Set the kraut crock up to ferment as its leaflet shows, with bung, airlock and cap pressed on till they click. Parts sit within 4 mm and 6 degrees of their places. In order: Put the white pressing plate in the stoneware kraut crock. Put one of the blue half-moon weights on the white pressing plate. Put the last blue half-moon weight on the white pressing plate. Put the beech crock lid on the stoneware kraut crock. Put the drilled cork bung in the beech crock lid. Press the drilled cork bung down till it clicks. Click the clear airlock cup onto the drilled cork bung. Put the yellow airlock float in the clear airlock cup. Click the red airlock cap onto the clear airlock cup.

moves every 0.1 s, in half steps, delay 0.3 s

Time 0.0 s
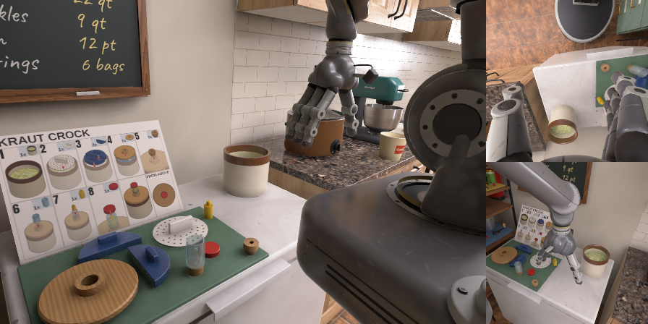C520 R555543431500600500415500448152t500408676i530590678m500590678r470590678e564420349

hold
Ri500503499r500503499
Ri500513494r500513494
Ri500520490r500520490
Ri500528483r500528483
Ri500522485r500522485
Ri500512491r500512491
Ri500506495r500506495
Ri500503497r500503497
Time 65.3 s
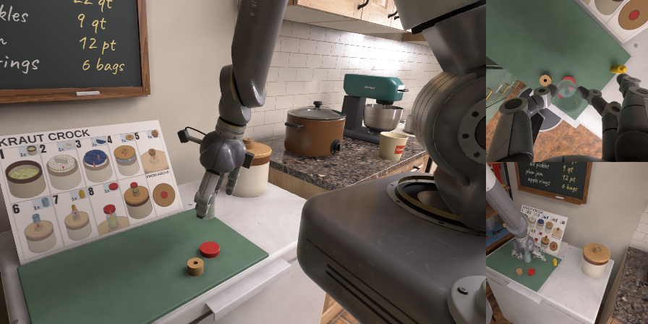C520 R485582408475596509523497597034t500470675i530598675m500528677r470600675e525431355

R525452614501534499500
R525454614500534500500
R525456614500532500500
R527458615501534499500
R528462617501534499500e461540537
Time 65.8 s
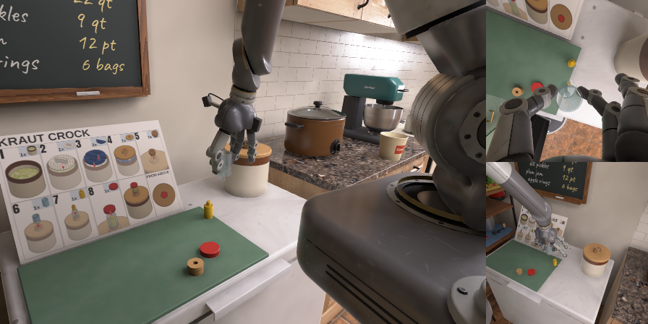C520 R493568439479597516553497585034t500470675i530595676m500528677r470600675e523433357

R527468618501534499500
R525472619503534500500
R527478621503534500500
R529482621501534501500
R527486615501532501500
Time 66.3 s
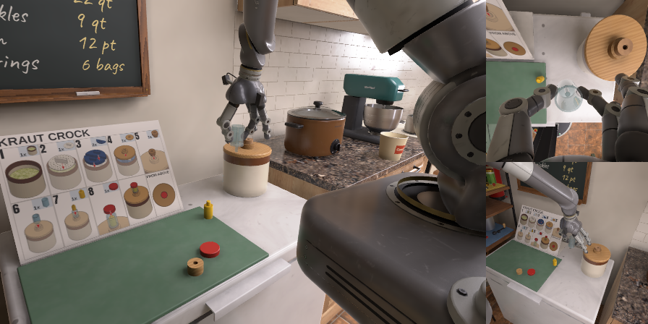C520 R500558472487597521578497563034t500470675i530595676m500528677r470600675e513443368

R526492608503528500500
R520496585503522500500
R514498558503516500500
R506498533503510500500
hold
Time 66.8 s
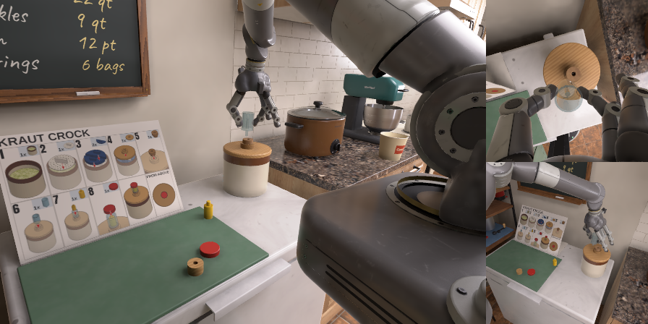C520 R508554503494597524593496537034t500470675i530595676m500528677r470600675e510461389

hold
hold
R500498500
hold
hold
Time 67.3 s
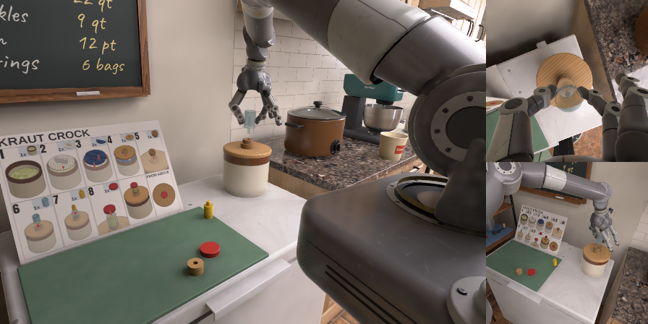C520 R509554510496597525595496531034t500470675i530595676m500528677r470600675e510467395

R500502500
R497512500
R496524501500500497500
R497528500
R500528500
R500524500
R500522500
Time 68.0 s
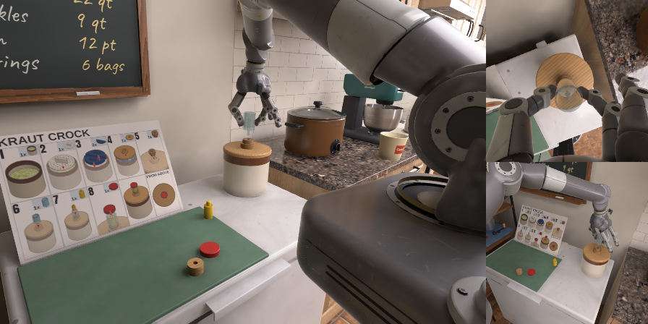C520 R508556510496597525595495531034t500470675i530595676m500528677r470600675e510468396

R500520500
R501520499
R501518499
R500518500
R500526500
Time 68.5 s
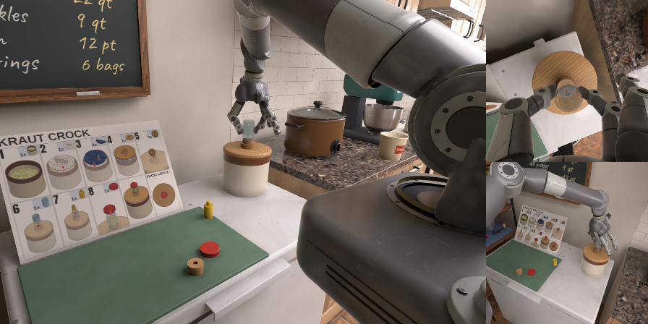C520 R508563510497597526595495531034t500470675i530595676m500528677r470600675e509470397

R500530500
R500530500
R500528500
R501518501
R501508501
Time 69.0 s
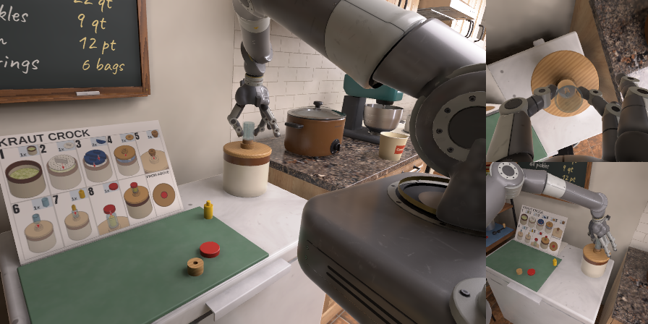C520 R508565510496596527595495531034t500471675i530595676m500528677r470600675e508471397

R501506501
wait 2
R501506501t500517495m500474491
Rt500501500m500499500
R501504501t500499500m500501500
R501500501t500498500m500502500
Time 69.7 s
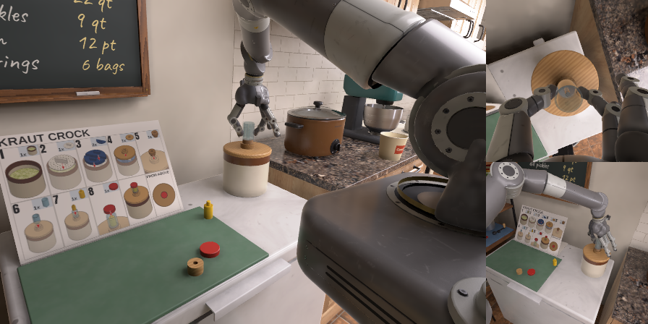C520 R508564510497597526595495531035t500470675i530595676m500528677r470600675e509471397

R501484501t500497500m500502500e497498497
R501460501t500496500m500503500e499492496
R499434499
R499420496i500502499m500502500r500502499
R495432483500496500500i500515492m500502500r500513492
R488458464500492500500t500499500i500517491r500514491
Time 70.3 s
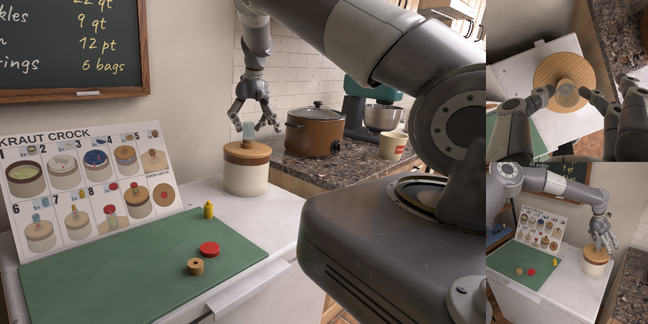C520 R508559510497597526595495531044t500465675i530595676m500532678r470600675e508470396

R480490436503488500500t500498500i500516490r500514491
R474518412504484502500i500515489r500512491
R469538397506480503500t500499501i500513490r500511491
R467550393506478503500
R469558395504478502500m500501500r500505496
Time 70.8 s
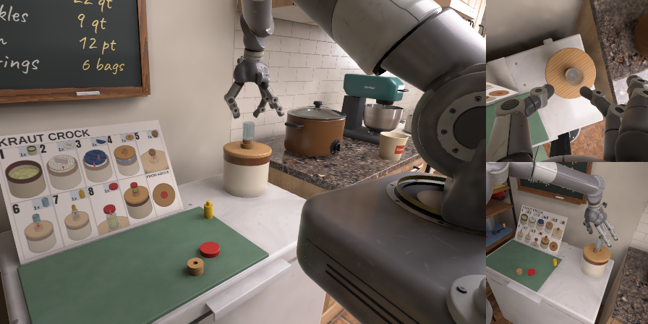C520 R505547499494596527592495538048t500463675i530613666m500535678r470615665e509459386

R470564396503478503500
R472568397504478504500i500501499
R472568397504478504500e521472469
R470566399504478504500r500501499
R469566403504480504500
